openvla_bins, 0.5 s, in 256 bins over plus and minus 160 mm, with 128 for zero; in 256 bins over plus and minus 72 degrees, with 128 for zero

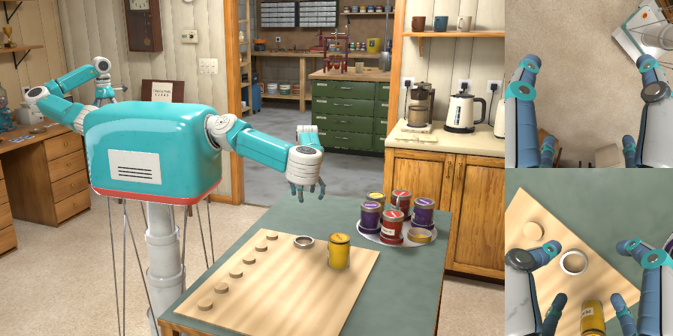R 190 93 1684, 3 95 32, 88 13 -46, 83, tips 0 -48 123, 48 0 123, 0 48 123, -48 0 123. L -633 -232 2104, 2 95 32, 94 9 -33, 126, tips 0 73 123, 73 0 123, 0 -73 123, -73 0 123. Base. Camera 1645, -3 -94 -33

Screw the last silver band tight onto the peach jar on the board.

127 128 126 128 128 128 168 128 128 128 128 128 128 128 128 128 128 128 128 128 128 127 128 128 128 255 128 128 128 128 128 128 128 128 128 128 128 128 137 128 120
